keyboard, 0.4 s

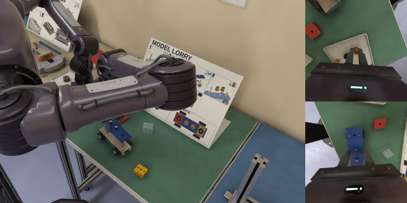R -113 712 657, -5 100 5, 74 0 67, 43. L -238 766 811, 0 100 0, -99 0 -12, 15. Base. Camera 807, 3 67 75, 100 -4 0

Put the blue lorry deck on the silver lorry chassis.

R> f3 x10 L> x15
